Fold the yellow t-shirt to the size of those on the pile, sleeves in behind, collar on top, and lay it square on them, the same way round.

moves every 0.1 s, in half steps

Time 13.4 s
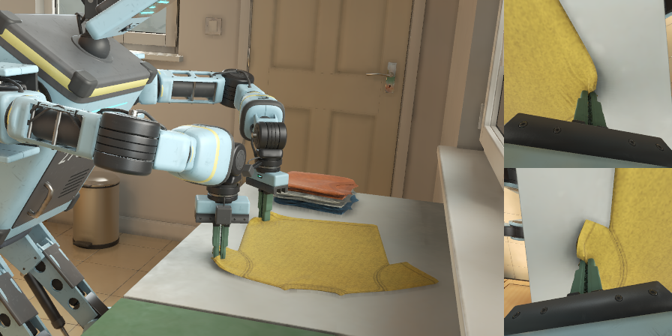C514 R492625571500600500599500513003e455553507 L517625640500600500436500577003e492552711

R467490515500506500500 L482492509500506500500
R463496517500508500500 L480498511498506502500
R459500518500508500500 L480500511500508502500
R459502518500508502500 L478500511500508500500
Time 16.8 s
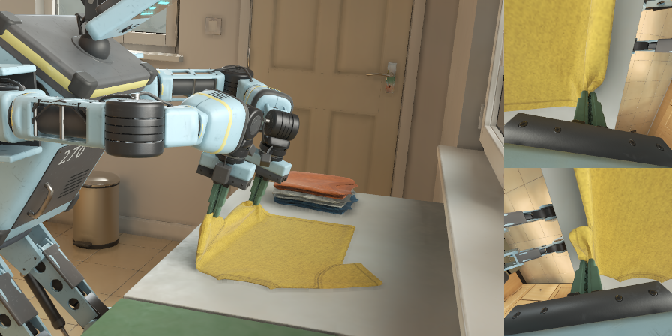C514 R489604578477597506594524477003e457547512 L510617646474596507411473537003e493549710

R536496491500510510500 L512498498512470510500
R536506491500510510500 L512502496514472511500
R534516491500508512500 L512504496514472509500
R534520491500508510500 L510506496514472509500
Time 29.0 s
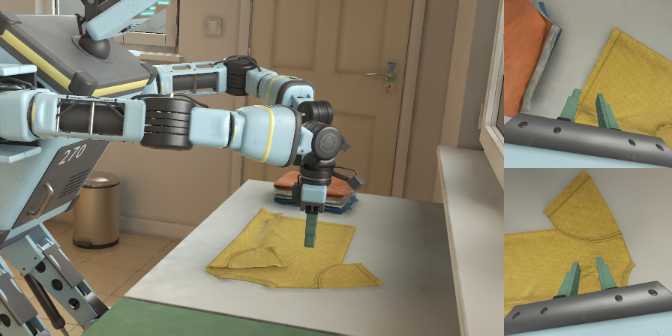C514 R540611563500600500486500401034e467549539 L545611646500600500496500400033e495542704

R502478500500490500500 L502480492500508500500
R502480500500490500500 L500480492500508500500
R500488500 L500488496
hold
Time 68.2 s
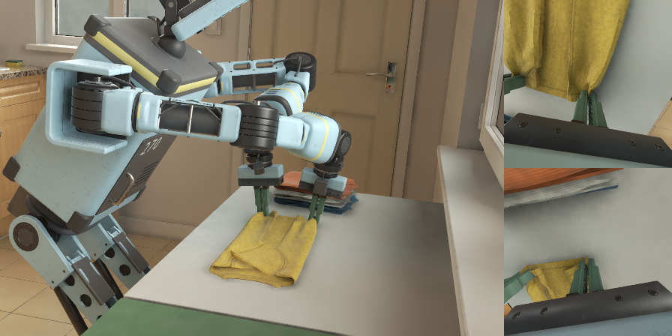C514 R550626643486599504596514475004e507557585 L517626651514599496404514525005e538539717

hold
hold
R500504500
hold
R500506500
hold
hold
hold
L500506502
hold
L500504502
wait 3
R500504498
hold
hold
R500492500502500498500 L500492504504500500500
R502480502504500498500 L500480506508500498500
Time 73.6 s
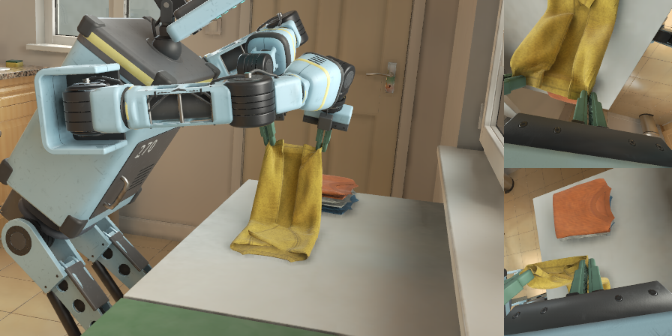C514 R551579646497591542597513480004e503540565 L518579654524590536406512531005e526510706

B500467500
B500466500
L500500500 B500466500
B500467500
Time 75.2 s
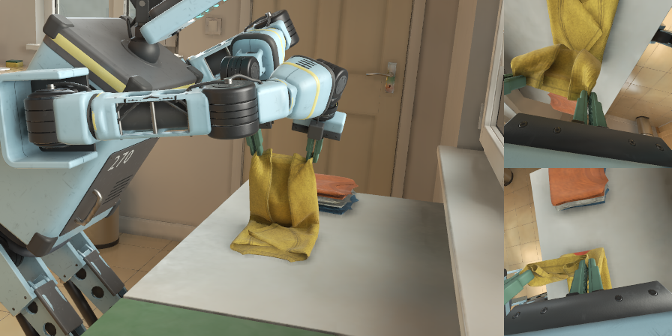C514 R543579616497591542597513480004e496540535 L510579624524590536406512531005e518510676

hold
R498506488504500500500 L498506488504500498500
R497512476508500498500 L497512478506500498500
R495514470510500498500 L495516470508500498500
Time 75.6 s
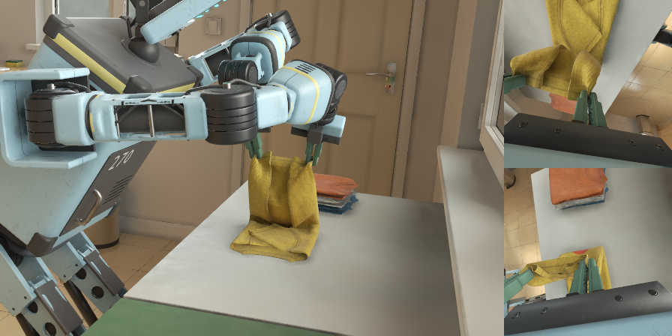C514 R542581613498589546597513480004e495542531 L510581621524589539406512531005e519510672

R495516472508500498500 L495516470508500498500
R495518472508500498500 L495518472508500496500
R495520472510500498500 L495520472508502496500
R495522470510500498500 L495522472508502498500
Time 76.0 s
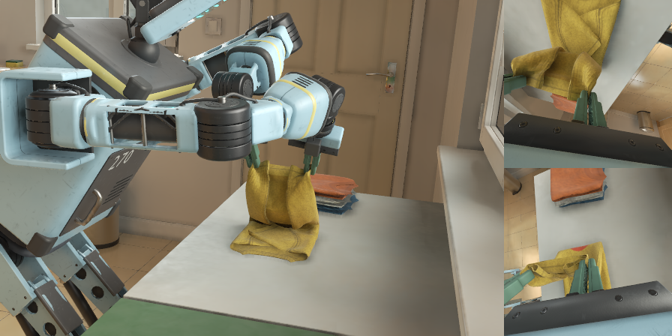C514 R541585607499586552597512481004e493547521 L508585615527586544406512533005e519512660

R495524470510500498500 L493524472510500498500
R495526472508498496500 L495528472508500496500
R495530472508498496500 L495530472508500496500
R495532472508500498500 L495532474508500498500
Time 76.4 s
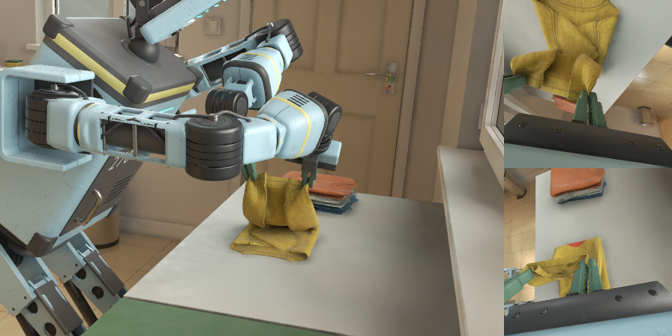C514 R540591600501582557598511482004e490553512 L507591609528582550406512533005e519515648

R495534472508500498500 L495532472508500498500e494520448
R495534474510500498500 L495534474508500498500e492518450
R495534476510500498500 L495536476508500498500
R497536478508500498500 L495536478508500498500
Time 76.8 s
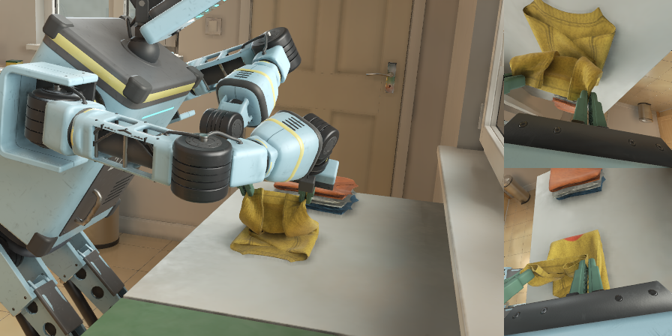C514 R539599595502578563598511483004e486560505 L506599603529578556407511534005e518520637

R497536480508500498500 L497534480508500498500
R497534482508500498500 L497534480508502498500
R497534482508500498500 L497534482506502498500
R497534484508500498500 L497536484506500498500e499544472
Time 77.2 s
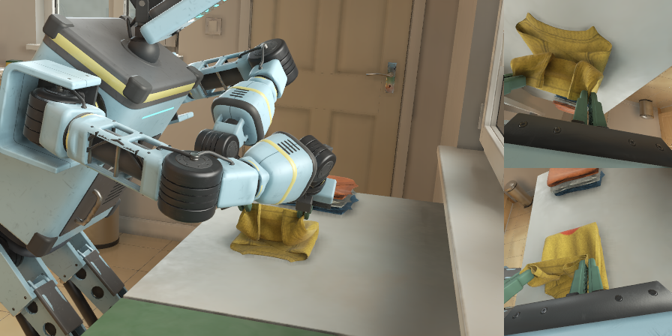C514 R538607590503574567598511483004e482567500 L505607599531574560407510535005e516527628

R499534486508500498500 L499534486506500496500e505554480
R498534488506500498500 L498534488506500498500e503556480
R498532488506500498500 L498532490506500498500e499544480
R496532490506500498500 L498532490506500498500e497546482
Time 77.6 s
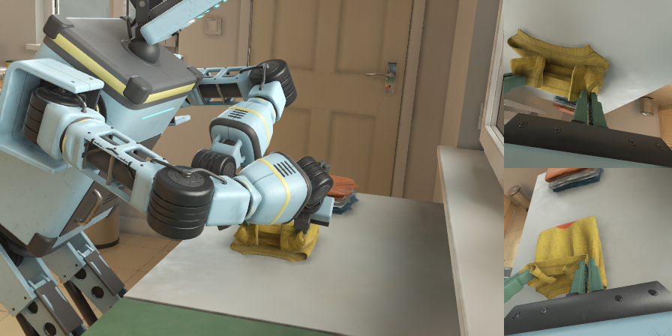C514 R538614588504570571598510484004e478573498 L505614596532570564407510535005e516538624

R498526492506500498500 L498528492506500498500e500548490
R500518496 L498516496e500532494
Le500512498
L500500500
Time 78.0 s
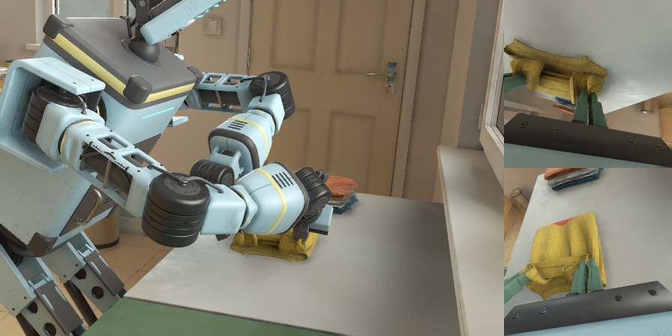C514 R537617587505569572598510484004e477576497 L505617595532569565407510535005e516545622

hold
hold
hold
R500500498498500500510 L498500498498500500505e498492498
R500498494494500502500 L496500496494500502510e498480500
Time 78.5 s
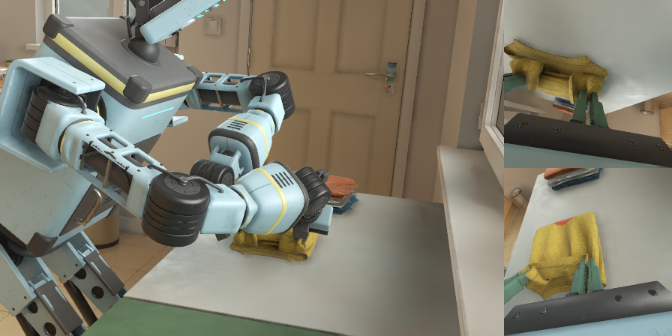C514 R537617587505569572598510484004e477576497 L505617595532569565407510535009e516544622

R500498492492500502500 L496498494492500502500e500486502
R502498494492500502506 L496498494492500502505
R500500494494500502500 L496500496492500502500
R500498494492500502500 L496498496492500504500
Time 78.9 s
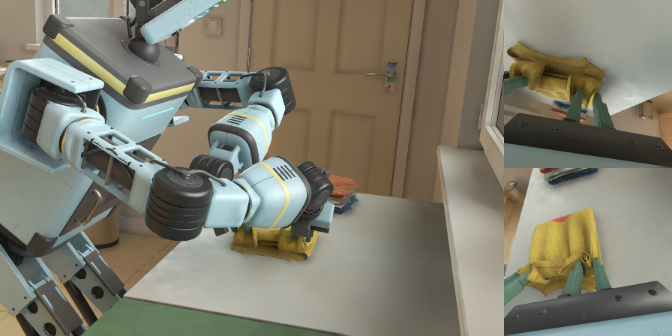C514 R538617585504573568598510483020e478574497 L504617594531573560407511535020e516542623

R500496492488500502500 L496494494490500504500
R500490492486500503500 L498490492486500503500
R498486490482500505500 L498486492482500503500
R500484488480500505500 L496484490480500505503
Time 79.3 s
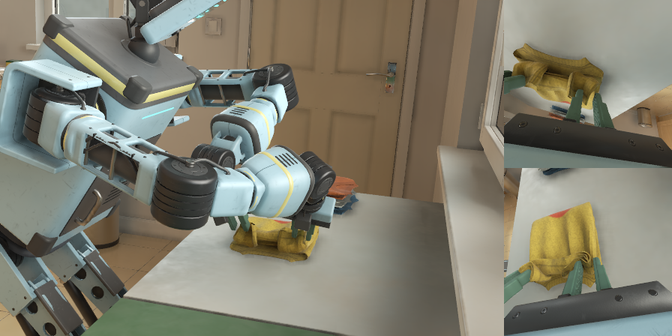C514 R537615583502580560598511482020e480568498 L503615592529580552407512534020e519540627

R501482486476500505500 L494482488476500507500
R499480484474500507503 L495480486474500507500
R499478486474500507500 L497478486474500507500
R499478484474500507500e519452523 L496478488474500507500
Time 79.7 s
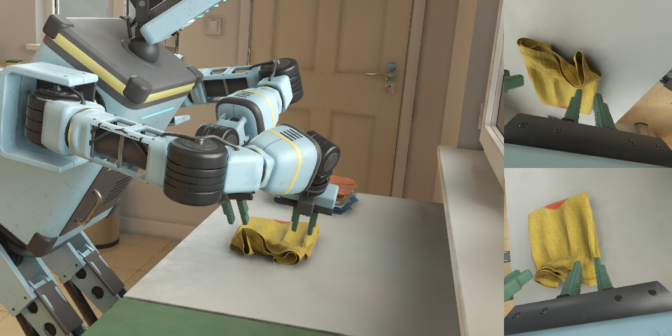C514 R537611580497590544597513480023e484560502 L502610589524590536406513532023e522537635

R501478484474500505500 L494480488476500507500
R499482486476500505500 L494482488478500505500
R498484490480500505500 L496484490482500505500
R500486490486500503500 L498488492486500505500
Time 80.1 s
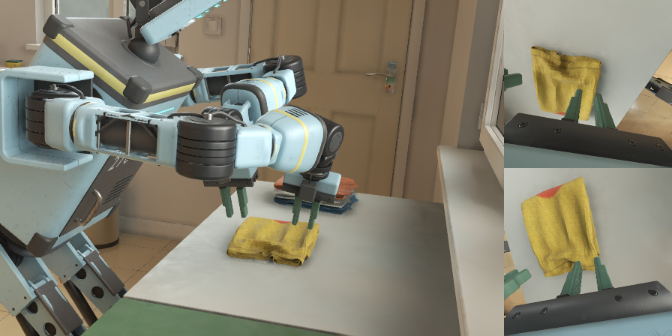C514 R537606577493596527596513477023e488552507 L501606587520596520405514529023e524535643

R500492494492500502500 L498494496492500502500
R500498498
L500500500500500500500
hold
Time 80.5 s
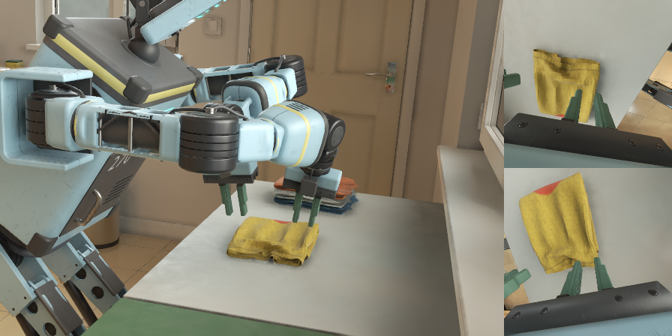C514 R537605576492597524596513476023e488550508 L501605586519597516405514529023e525535644

hold
L500500500
hold
R500502502
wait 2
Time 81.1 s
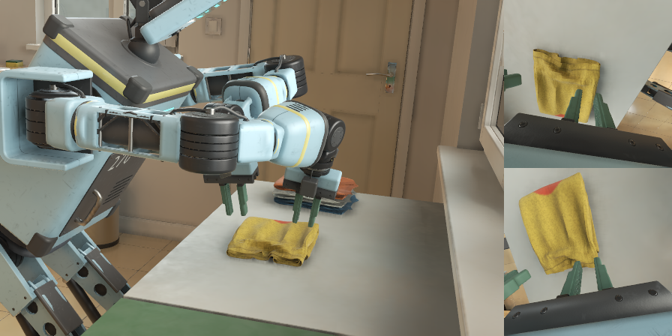C514 R537605577492597524596513477023e488550508 L501605586519597516405514529023e525535644

hold
B500501501
B499505502
B497510504
B496514506
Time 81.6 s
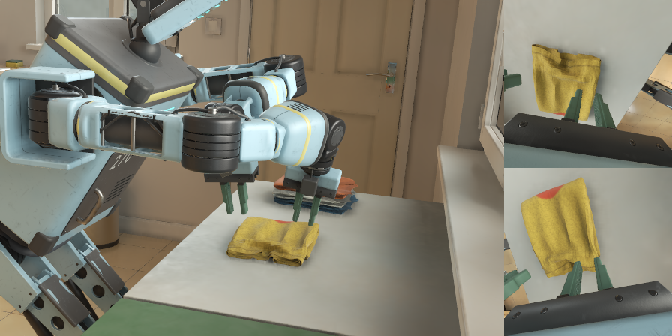C514 R537605581492597524596513477023e489550511 L501605590519597517405514528023e525535647

B495519508
B494523509
B493527511
B492530513
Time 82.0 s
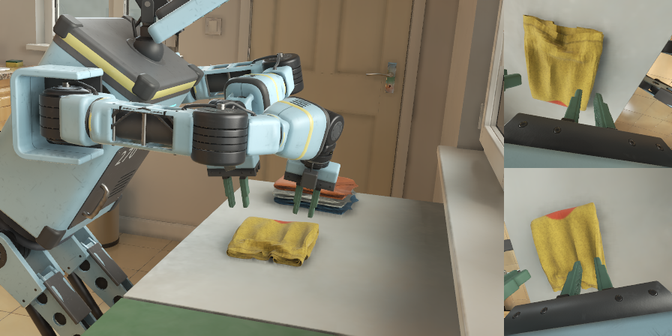C514 R538605596491597524597513480023e492550523 L502605604518597517404514525023e524535660

B492532514
B491534514
B490535515
B490536516
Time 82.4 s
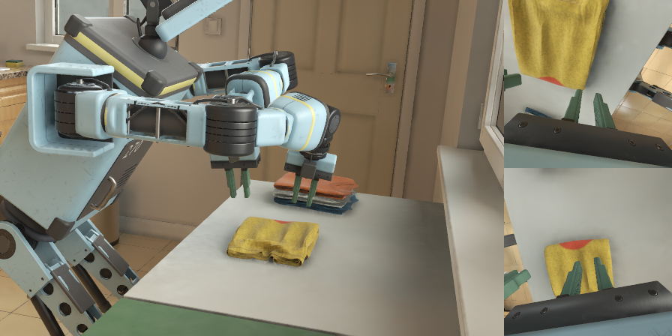C514 R538605617490597523598513485023e495550542 L502605624518597518403514521023e521535681

B491536516
B491536515
B491534514
B491532513
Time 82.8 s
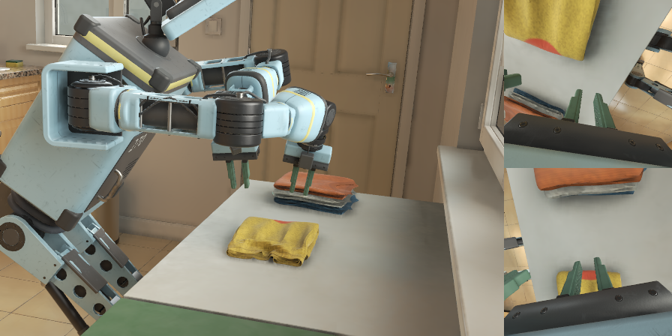C514 R538605639489597523599513489023e498550563 L501605644517597519402514516023e518535702

B492529513
B493526512
B494523510
R500500498 B495519508
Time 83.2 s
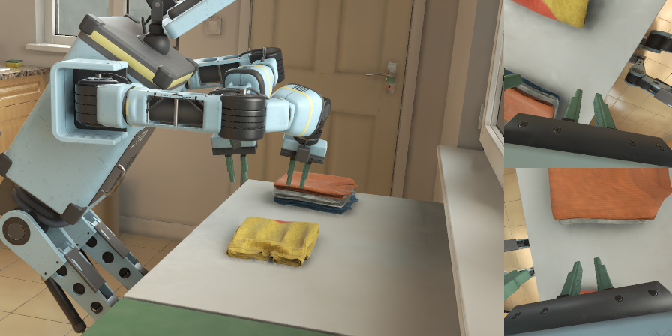C514 R537605655489597522599513493023e500550578 L500605659516597519402514513023e514535719

B496514506
B498509504
B499505502
hold
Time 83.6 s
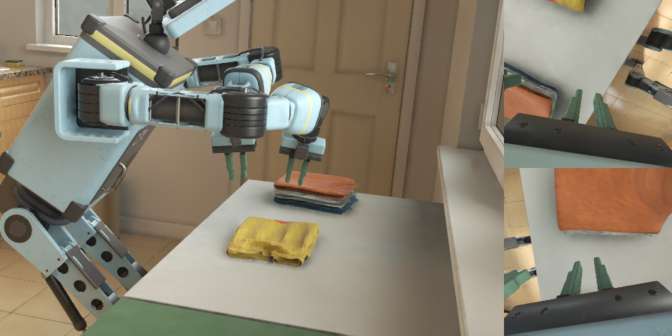C514 R536605660488597522599513494023e501550584 L499605664516597519402514512023e513535725

hold
R500500498500502500503 L500500498500498500504
R506500489498510502500 L502500492496492499500
R512500482493518503506 L501500486494486499503
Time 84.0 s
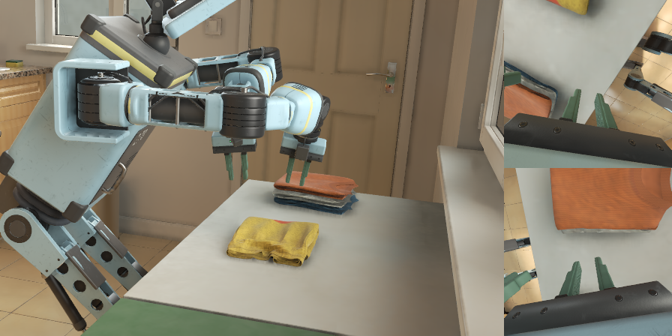C514 R537605659489597521598514488029e500550584 L499605662515597518401514507029e513535725

R517500477491522502500 L502500482492482500500
R518500475491524504503 L504502480490480500503
R516500475491526504500 L505502479490480498500
R516502475491526502503 L505500479490480498500
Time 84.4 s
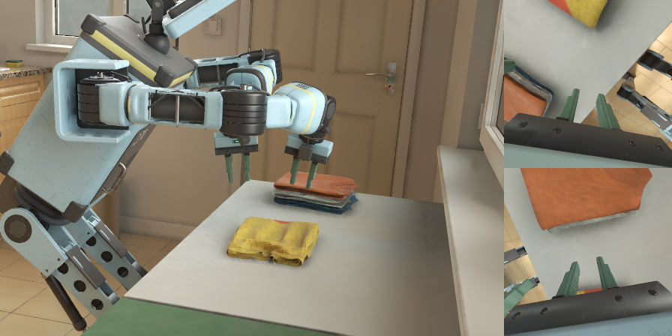C514 R541605653490598517594515469035e500549583 L500606658514598514401515492033e513537723

R516502473491526504500 L505500479490478500500
R516502473491528504500 L507502479490478500505
R516502473491528504500 L507502479490478500500
R514500472489528504505 L505502477490476500503
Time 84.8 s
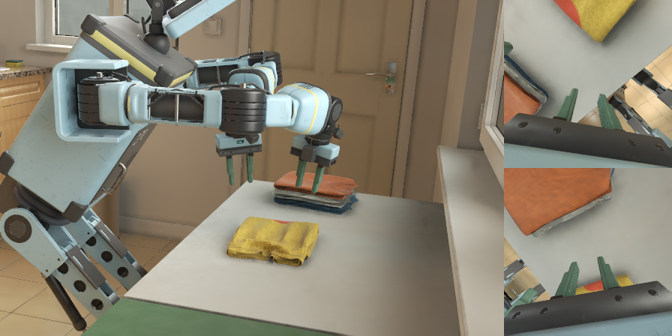C514 R544606647489599512585516449040e500548582 L501606653512599508404513474040e513538723

R512500472489530504500 L505502477490476498500
R512502472489532504503 L507502477488476497503
R512504472489532504500 L509502477488476499500
R512502474489530504500 L509502477488476499500
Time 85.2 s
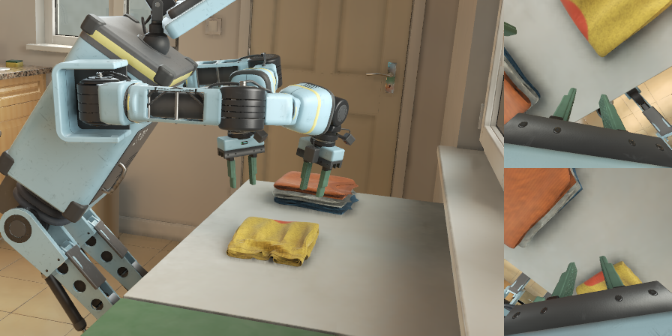C514 R547606641488599507569513429043e500547582 L503606648511599502411511455044e513540722

R510502473489530504500 L507504475488474499500
R508502473489532506504 L507504475488474497504
R508504473489532506500 L509504477488474497500
R506504475489532504500 L511502478488474499500
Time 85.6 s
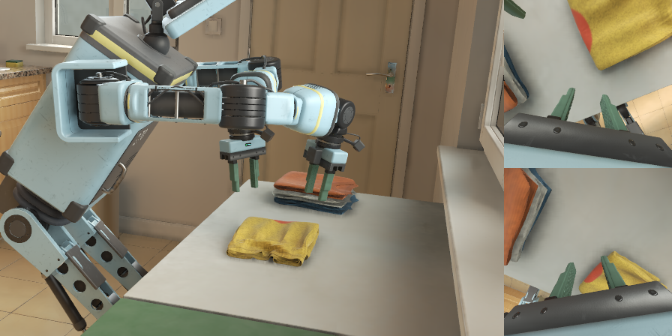C514 R548607635485599502549509414047e500546583 L505607643513599495422507437048e513542720

R504504474489532504500 L511502478488476499500
R504502474489532504503 L511504478488476499503e499502494
R501504476489530504500 L511506480490474500500
R499504477489530504500e500494500 L511504480490474500500
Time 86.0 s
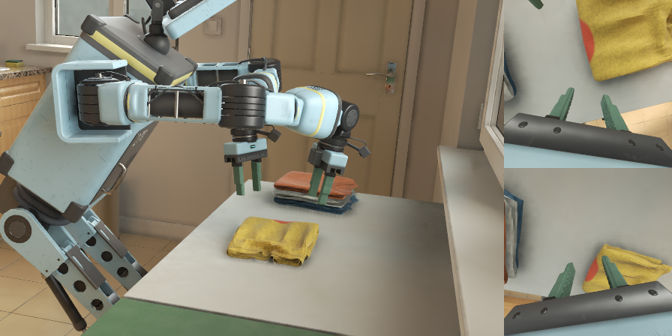C514 R549608629482598498527503404050e500546582 L507608638514598489436501423051e513543719

R499504477489530502500e498488498 L509506479489476504500
R501506478488528499500e498494498 L509508479489478506500
R500512480486528499500 L510510482490478506500
R498514479486528499503 L510512482491478504503
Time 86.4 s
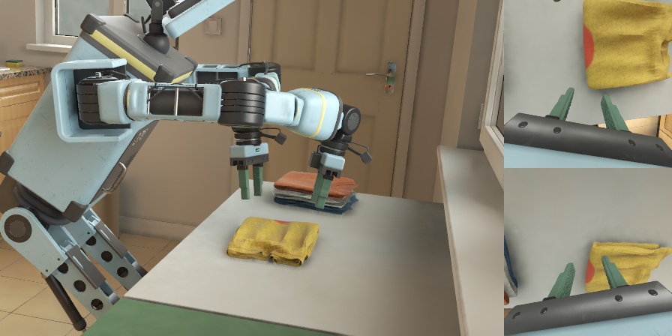C514 R549610625481598492505493400050e499545582 L509610633513598484451492413051e513545718

R498512481488526499500 L510514482491480504500
R498512481488524499500 L510514484490480506500
R498514481488524499500 L509514486490480506500
R498514483490522500500 L509514486491480504500
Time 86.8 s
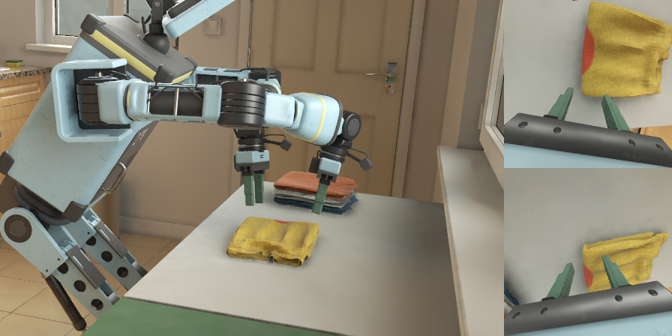C514 R548613620479597487486484402053e499545581 L511613630511597479465484408054e513550718

R497514485490522500500 L509512486491482504500
R497514487490520498500 L509512488493484505500
R497508493494512499500
hold
